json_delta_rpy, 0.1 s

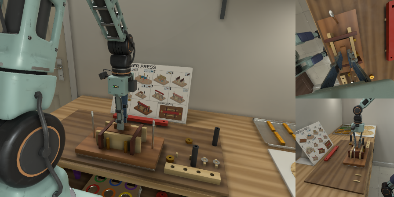R 431 -8 130, 0 0 -100, 100 1 0, 19. Base. Camera -159 -254 466, 91 23 -35, 26 -97 3

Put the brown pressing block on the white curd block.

{"arm": {"position": {"x": 0.6, "y": -0.8, "z": -2.3}, "grip": 0.00}}
